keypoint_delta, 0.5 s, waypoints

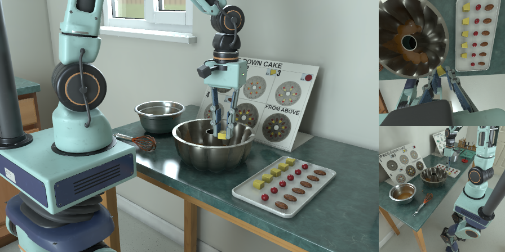R 92 324 877, 1 100 -1, 87 -1 -49, 23. Base. Camera 473, 0 34 94, 100 0 0

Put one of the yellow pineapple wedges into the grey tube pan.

R433508590519499515476500487 B500500500
